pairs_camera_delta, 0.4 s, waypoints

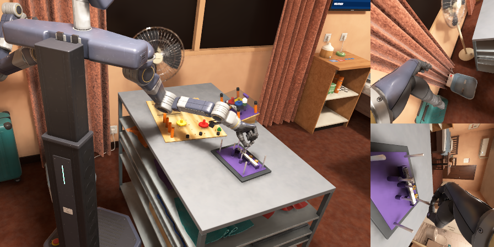R 302 106 1437, 42 91 1, 66 -31 69, 0, tips 18 37 106, 19 53 108, 6 45 64, -10 43 57, -22 42 52. L -790 -409 1682, -10 85 51, -28 47 -84, 96, tips 15 12 123, 21 -106 124, 4 -106 125, -13 -107 122, -28 -104 102. Base. Camera 924, 10 -85 -52

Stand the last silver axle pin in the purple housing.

R: position x=+5 y=+2 z=+4 rotation rx=-4.0 ry=-8.5 rz=-14.2 thumb thumb_x=+0 thumb_y=+4 thumb_z=-2 index index_x=+1 index_y=-4 index_z=-2 middle middle_x=+0 middle_y=+0 middle_z=+0 ring ring_x=+0 ring_y=+0 ring_z=+0 little little_x=+1 little_y=-1 little_z=+1 | L: position x=+0 y=+0 z=+0 rotation rx=+0.1 ry=+0.0 rz=+0.0 | base forward=+0 left=+0 turn_left=+0.0
